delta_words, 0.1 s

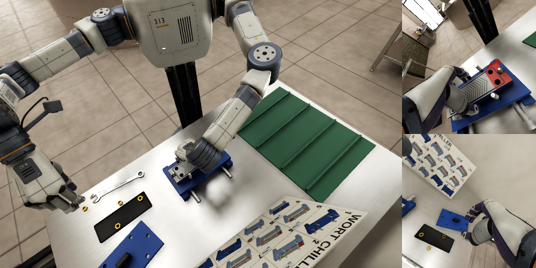R -345 452 168, 0 100 0, 60 0 -80, 26, tips 15 26 124, 23 67 125, 6 67 125, -10 40 65, -21 39 59. L -91 666 357, 0 100 -1, 58 -1 -81, 70, tips 16 -5 125, 24 -89 125, 6 -89 125, -10 -40 66, -22 -40 58. Base. Camera 745, -9 82 57, 99 10 0

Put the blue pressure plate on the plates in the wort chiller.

R right 0 open 4t500498501i500503501m500503501r500500501l500500500 L up 1 open 1t500500500i500499500m500499500r500500500l500500501 B500500500
